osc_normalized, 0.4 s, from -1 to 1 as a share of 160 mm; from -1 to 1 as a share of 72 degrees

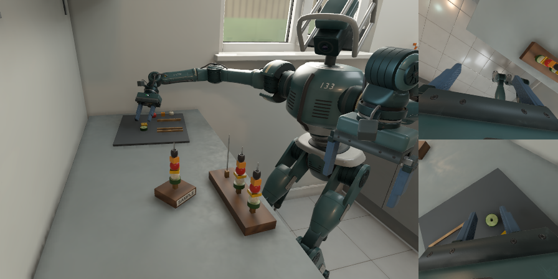R 536 -557 69, 55 46 -70, 64 -76 0, 49. L 512 381 232, 0 0 -100, 0 -100 0, 110. Base. Camera 989 547 508, -55 -72 -42, -80 59 3

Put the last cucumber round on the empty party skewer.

[0.001, -0.005, -0.044, 0.000, 0.000, 0.000, 0.11, 0.000, 0.000, 0.000, 0.000, 0.000, 0.000, -1.00, 0.000, 0.000, 0.000]
